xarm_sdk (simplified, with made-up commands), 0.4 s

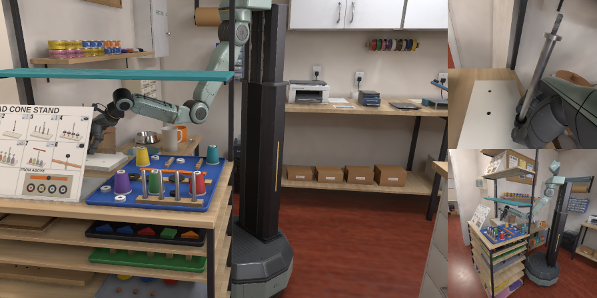R 753 -88 904, 37 5 -93, 13 -99 0, 29, tips 19 32 148, 31 80 150, 8 80 149, -13 52 68. Base. Camera 1096 1293 1327, -57 -76 -31, -80 60 0
arm.set_servo_cartesian([753.2, -87.8, 904.0, 180.0, -21.9, 7.3])
arm.set_gripper_position(215)
arm.move_thumb(19.2, 31.7, 148.3)
arm.move_index(31.2, 79.7, 149.8)
arm.move_middle(8.4, 80.2, 148.8)
arm.move_ring(-13.4, 51.6, 68.4)
base.move(0.0, 0.0, 0.0)

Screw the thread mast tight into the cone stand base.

arm.set_servo_cartesian([752.7, -90.2, 904.5, 180.0, -22.0, 39.0])
arm.set_gripper_position(225)
arm.move_thumb(19.1, 31.1, 148.3)
arm.move_index(31.2, 81.2, 149.8)
arm.move_middle(8.4, 81.2, 149.8)
arm.move_ring(-13.4, 48.0, 79.2)
